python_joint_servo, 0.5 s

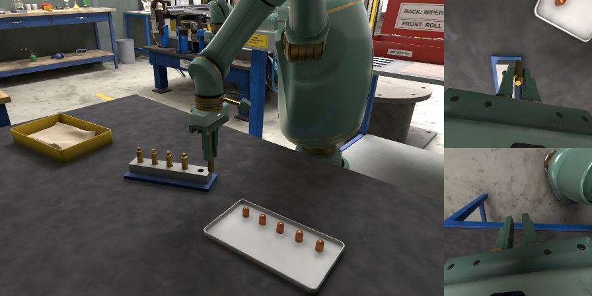R joints 97 59 -69 130 142 -130 49, 420 -238 194, 1 0 -100, -94 35 -1, 16. L joints 11 131 -34 130 118 -45 12, 337 458 109, 0 2 -100, 35 94 2, 15. Torso joints 193. Base. Camera 204 1190 486, 13 -89 -44, -99 -14 0
right.servo_j([1.689, 1.023, -1.201, 2.270, 2.476, -2.266, 0.850])
right.gripper.move(0.016)
left.servo_j([0.193, 2.279, -0.590, 2.263, 2.061, -0.785, 0.209])
left.gripper.move(0.015)
torso.move(0.193)
base.move(0.000, 0.000, 0.000)

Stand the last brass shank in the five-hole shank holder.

right.servo_j([1.688, 1.023, -1.200, 2.269, 2.476, -2.265, 0.849])
left.servo_j([-0.003, 2.278, -0.348, 2.256, 2.025, -0.778, 0.377])
left.gripper.move(0.000)
